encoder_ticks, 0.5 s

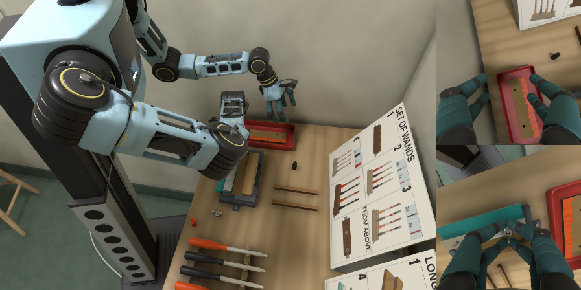R joints 52 -1 -99 73 54 -73 27, 346 77 71, 0 0 -100, 58 82 0, 0, tips 18 -8 131, 19 5 130, -19 8 130, -19 -7 130. L joints 12 13 -15 90 17 -71 70, 544 190 130, 43 -14 -89, -54 -84 -12, 66, tips 19 41 131, 19 -41 131, -19 -41 131, -19 41 131. Torso joints 851. Base. Camera 275 -602 837, 1 69 -73, 99 -10 -7
2637,2038,923,2876,2665,1217,2361,0,18,-8,131,19,5,130,-19,8,130,-19,-7,130,2181,2196,1878,3075,2246,1235,2848,66,19,41,131,19,-41,131,-19,-41,131,-19,41,131,851,0,0,2048

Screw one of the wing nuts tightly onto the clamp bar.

2532,2042,1059,2868,2542,1147,3169,0,18,-1,128,20,-4,126,-18,-6,124,-18,6,124,2181,2196,1878,3076,2245,1234,2849,66,19,41,131,19,-41,131,-19,-41,131,-19,42,131,851,0,0,2048
